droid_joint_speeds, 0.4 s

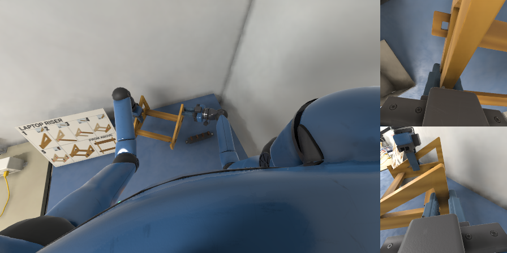R joints 16 0 92 77 -73 -86, 540 -128 170, 54 82 -20, 84 -55 2, 21. L joints -7 27 81 3 -109 -25, 584 145 141, -2 -4 -100, -53 -84 5, 16. Torso joints 724. Base. Camera 92 -20 851, 44 -14 -89, -31 -95 0

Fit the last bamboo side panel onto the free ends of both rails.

[-0.12, 0.04, -0.06, -0.01, 0.12, 0.01, 1.00, 0.01, 0.01, -0.02, 0.02, -0.02, 0.00, 1.00, 0.000, 0.000, 0.000, 0.000]
